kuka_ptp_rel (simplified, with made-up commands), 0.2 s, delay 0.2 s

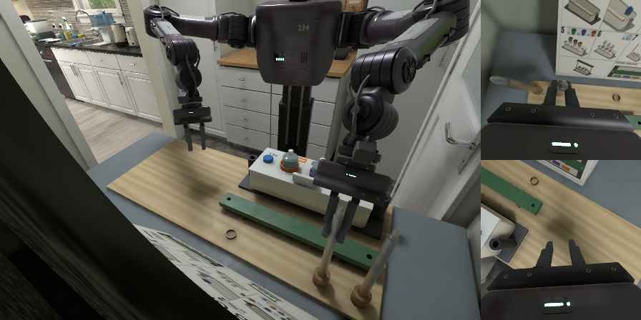R joints 115 62 -120 117 -54 -6 -62, 521 -218 147, 41 19 -89, 42 -91 0, 31. L joints 104 28 -114 63 -47 2 -61, 760 195 188, 57 -11 -81, -19 -98 0, 15. Torso joints 763. Base. Camera 1050 148 549, -74 -31 -60, -34 94 -6

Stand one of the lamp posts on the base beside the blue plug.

L: PTP_REL {A1 3.80, A2 0.06, A3 -1.12, A4 1.96, A5 -1.68, A6 1.74, A7 1.57}
L: GRIP(0.4)
